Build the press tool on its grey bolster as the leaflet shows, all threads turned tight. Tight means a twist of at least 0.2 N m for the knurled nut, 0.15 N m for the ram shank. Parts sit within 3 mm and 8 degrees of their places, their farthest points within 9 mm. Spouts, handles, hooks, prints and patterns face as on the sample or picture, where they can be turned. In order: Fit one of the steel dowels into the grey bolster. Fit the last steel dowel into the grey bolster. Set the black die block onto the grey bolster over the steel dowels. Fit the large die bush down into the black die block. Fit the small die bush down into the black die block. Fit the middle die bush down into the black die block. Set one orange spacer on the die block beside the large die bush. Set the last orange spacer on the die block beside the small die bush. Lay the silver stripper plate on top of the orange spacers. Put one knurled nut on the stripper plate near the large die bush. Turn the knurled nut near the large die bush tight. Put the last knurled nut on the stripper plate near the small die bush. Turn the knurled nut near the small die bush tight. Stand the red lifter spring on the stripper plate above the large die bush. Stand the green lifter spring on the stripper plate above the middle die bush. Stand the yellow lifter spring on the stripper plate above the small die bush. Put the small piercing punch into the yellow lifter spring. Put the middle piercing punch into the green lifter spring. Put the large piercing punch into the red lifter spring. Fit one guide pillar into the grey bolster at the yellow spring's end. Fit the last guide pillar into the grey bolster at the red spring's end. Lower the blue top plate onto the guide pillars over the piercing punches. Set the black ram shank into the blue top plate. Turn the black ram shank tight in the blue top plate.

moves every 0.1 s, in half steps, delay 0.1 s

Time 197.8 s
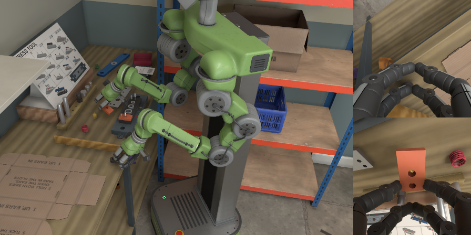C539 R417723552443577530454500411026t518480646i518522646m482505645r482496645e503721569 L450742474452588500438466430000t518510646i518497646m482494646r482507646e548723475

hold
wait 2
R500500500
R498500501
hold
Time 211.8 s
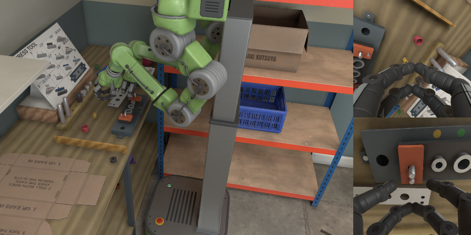C539 R443730585476597505481500402040t518472646i518528647m482504644r482496644e534683581 L426696527459588524410466472000t518510646i518497646m482494646r482507646e511676477

hold
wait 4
R492492506t500504500i500495500m500494496r500506495e488506499
R479488517500502500500m500516502r500484502e474508497
R458504532500506500500t500504500i500495500m500517502r500483502e454512496
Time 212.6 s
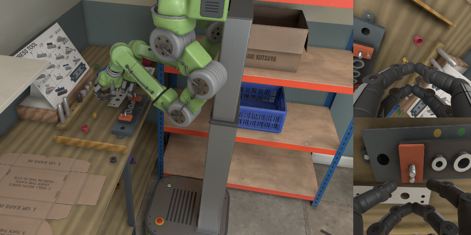C539 R441729586475597505481500402036t518474646i518526647m482505644r482494644e531683581 L426696527459588524410466472000t518510646i518497646m482494646r482507646e511676477

R438526546500506500500t500504500i500495499
R431538554500506500500t500504500i500496500m500507501r500493501
R434540552500506500500t500502500i500496499m500497499r500503499
R457538535501506502500t500511496i500482493m500481493r500519493
